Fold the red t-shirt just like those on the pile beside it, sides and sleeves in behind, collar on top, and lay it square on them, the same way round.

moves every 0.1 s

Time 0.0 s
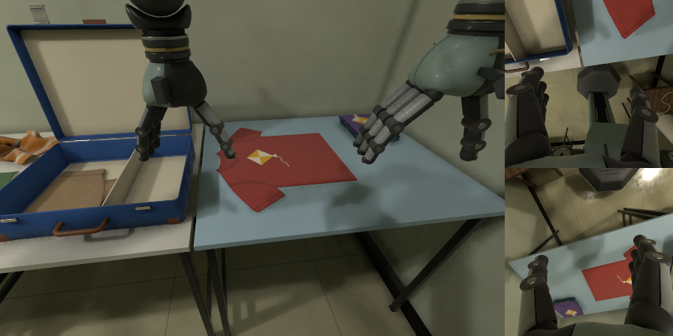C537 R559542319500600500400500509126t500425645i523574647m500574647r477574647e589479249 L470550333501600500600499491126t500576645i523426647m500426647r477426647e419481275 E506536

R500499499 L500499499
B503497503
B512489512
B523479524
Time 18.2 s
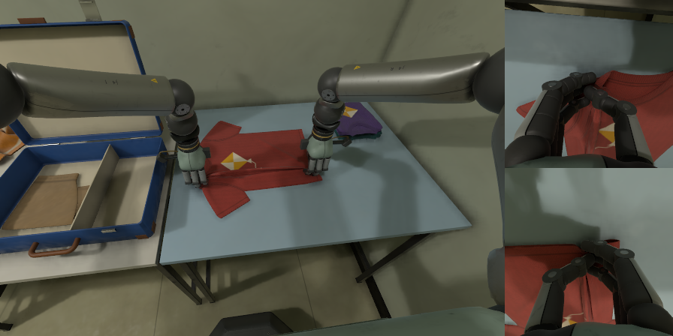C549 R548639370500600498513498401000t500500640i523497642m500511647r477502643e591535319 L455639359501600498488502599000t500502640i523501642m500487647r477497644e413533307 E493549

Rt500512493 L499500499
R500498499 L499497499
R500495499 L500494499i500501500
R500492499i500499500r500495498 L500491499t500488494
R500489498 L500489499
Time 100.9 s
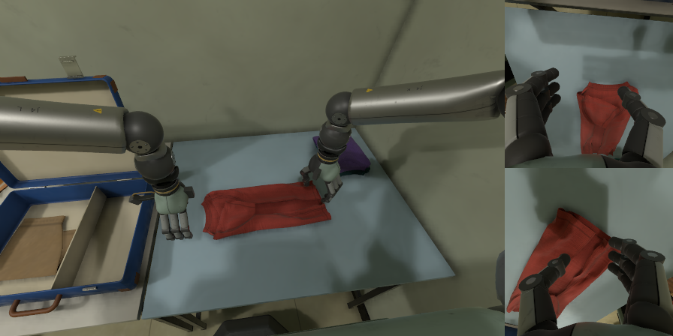C549 R552647356502600498578497437056t500463645i523537647m500537647r477537647e600538315 L448639324500600498487502599091t500556645i523447647m500446647r477446647e390533296 E493549

R502502501501485500500t500504500i500496500m500496500r500496500 L490495490
R502502501500485500500t500503500i500498500m500498500r500498500e501507501 L490495489
R502502500500485500500t500510498i500495499m500495499r500495499 L489495489
R502503500500485500500t500502500i500498500m500498500r500498500 L489495489
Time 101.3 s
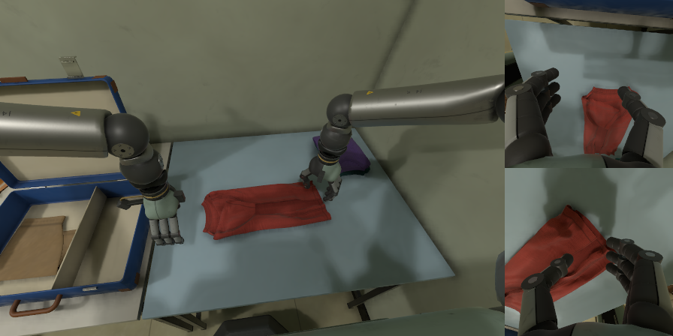C549 R553649356502600499590498457048t500468644i523534646m500534646r477534646e600539315 L444637319500600498488502599091t500556645i523447647m500446647r477446647e385532291 E493549

R502503500500485500500t500503500i500495500m500495500r500495500 L490495489
R502503500500485500500i500499500m500499500r500499500e501508501 L490495489
R501503500500485500500t500508499i500496500m500496500r500496500 L490495489
R502503499500485500500t500501500i500498500m500498500r500498500 L489495489
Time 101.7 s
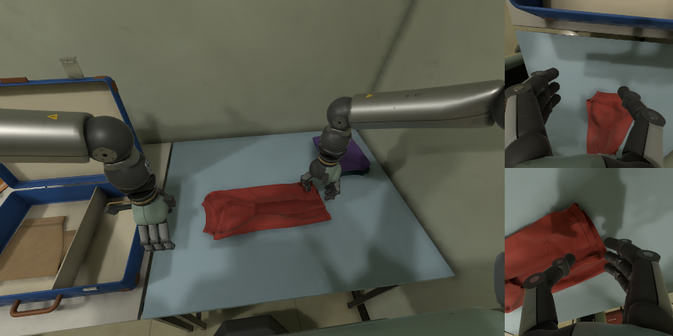C549 R553651357502600500598498479042t500471644i523531646m500531646r477531646e601542315 L439635315500600498488502599091t500556645i523447647m500446647r477446647e381532287 E493549

R501503499500485500500t500503500i500496500m500495500r500496500 L489495489
R501503500500485500500t500501501i500496500m500496500r500496500 L490495489
R501503500500485500500t500502501i500496500m500495500r500496500 L490495489
R500503499500485501500t500500501i500499500m500499500r500499500e499505501 L490496490
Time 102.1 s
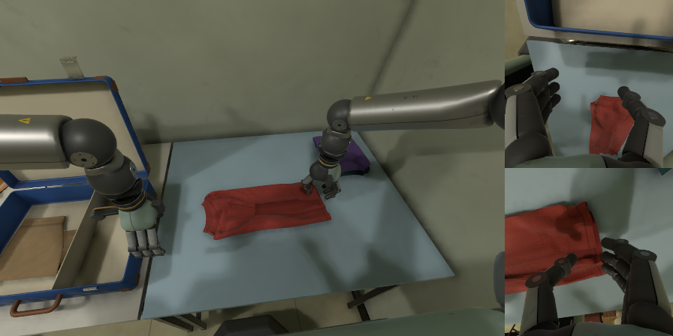C549 R554653357502600500600498502035t500473645i523527646m500526646r477527646e600541316 L435633311500600498487502599091t500556645i523447647m500446647r477446647e376531282 E493549

R500503499500486500500t500507499i500497500m500497500r500497500 L490496490
R501504499500488500500t500501500i500499500m500499500r500499500 L491495489
R500504499500492500500t500502500i500497500m500497500r500496500 L491495490e492497489
R500504499t500506499i500497500m500497500 L491496490e492497489
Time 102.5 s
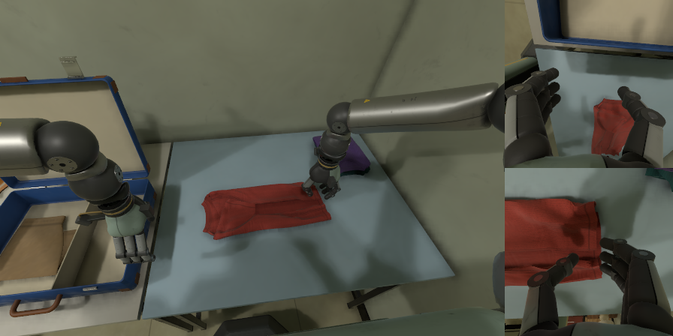C549 R554654357502600500598498518031t500475645i523525646m500524646r477524646e600542316 L431631307500600498488502599091t500556645i523447647m500446647r477446647e372530276 E493549

R500505499t500500501i500499500m500499500r500500501 L492495491
R500505499t500501500m500499500r500499500 L491496491
R500506499t500498500i500500501 L492496491
R500506499r500499500 L492496491
